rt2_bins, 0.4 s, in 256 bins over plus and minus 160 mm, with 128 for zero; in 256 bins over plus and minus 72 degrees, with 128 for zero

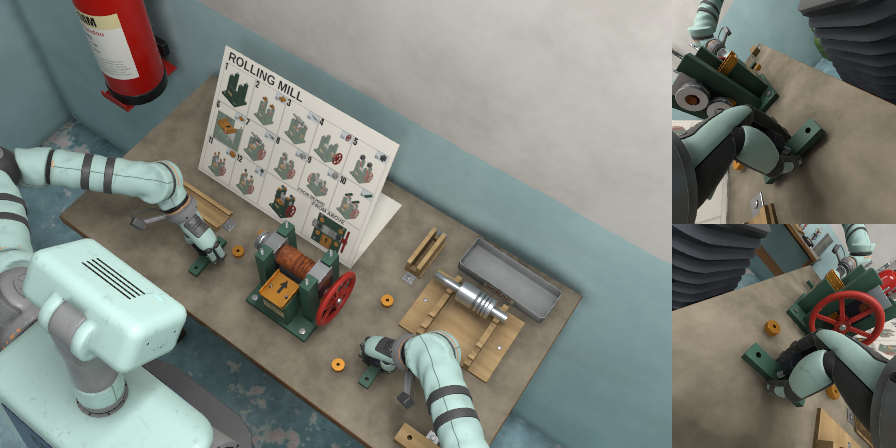R 427 -221 17, -1 0 -100, 0 100 0, 17, tips 13 23 104, 18 53 105, 3 53 105. L 411 194 17, 0 0 -100, -1 100 0, 17, tips 13 -24 104, 17 -53 105, 3 -53 105. Base. Camera 16 -444 1335, 40 31 -86, 60 -80 -1

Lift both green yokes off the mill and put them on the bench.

0 128 128 127 128 128 129 205 126 116 132 129 136 131 128 133 130 128 128 127 128 128 128 206 127 141 132 128 120 130 128 122 130 128 128 128
